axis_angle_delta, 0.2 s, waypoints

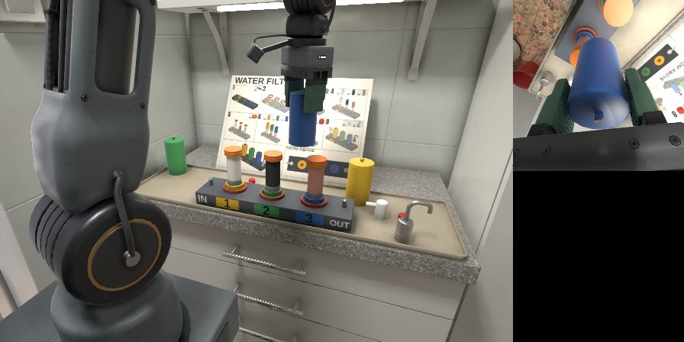R 448 -137 250, 0 1 -100, 68 73 1, 55. Camera -133 -261 364, 85 33 -40, 36 -93 -2

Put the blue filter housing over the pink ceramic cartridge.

position: -0.8 -2.9 -0.9; rotation: -0.06 0.01 1.00 3.8; gripper: 5.3
